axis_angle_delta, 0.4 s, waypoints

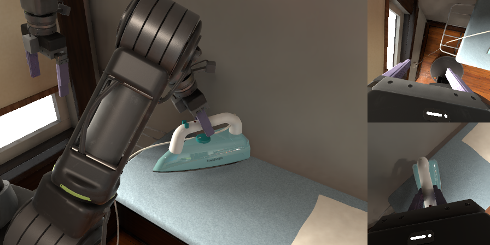R 576 -120 1025, 36 -22 -91, -51 -86 0, 29. L 352 235 1153, 0 19 -98, -1 -98 -19, 110. Camera -84 -527 1525, 68 50 -53, 59 -81 0

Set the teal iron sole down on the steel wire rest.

right position: -0.8 10.1 0.5; rotation: 0.04 0.01 1.00 11.0; gripper: 0.0
left position: -1.9 9.3 -1.0; rotation: 1.00 0.01 0.06 6.7
